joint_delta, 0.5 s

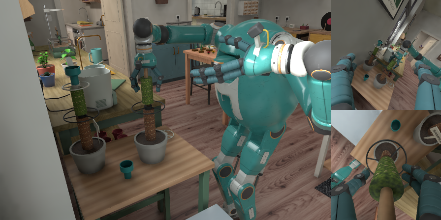R joints 102 26 -61 70 89 -102 98, 512 15 338, 0 0 -100, 84 -55 0, 70, tips 0 -44 145, 12 43 147, -12 43 147. L joints 32 60 38 86 -58 87 -106, 456 421 533, 52 -85 -7, -75 -50 44, 126, tips 0 75 145, 12 -74 147, -12 -74 147. Torso joints 472. Base. Camera 764 943 665, -30 -86 -41, -94 35 -4

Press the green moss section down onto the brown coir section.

R489500496505492508500501t500500500m500501500 L501500499499500500500500 B500500500
